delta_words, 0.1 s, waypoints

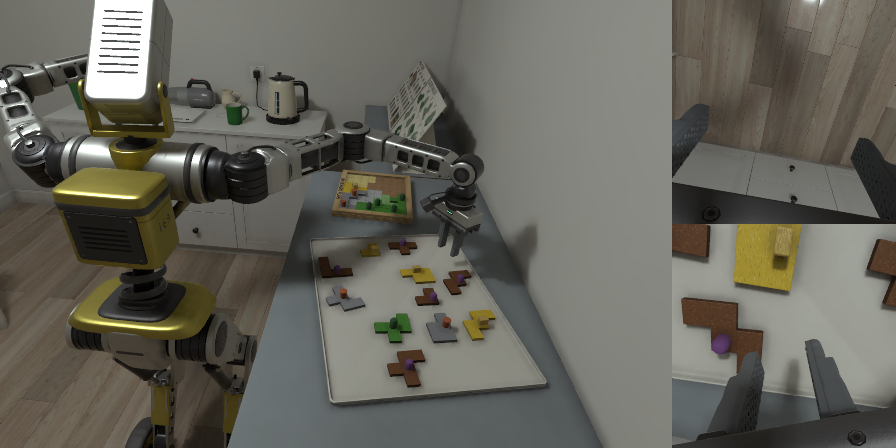R 305 569 803, 1 100 0, -51 0 86, 33. L -607 451 1222, 0 100 0, -100 0 9, 110. Base. Camera 644, 2 54 84, 100 -4 0

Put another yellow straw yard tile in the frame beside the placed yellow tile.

R right 16 up 1 near 81 cw 10 L right 1 up 2 tipaway 0 B500500500
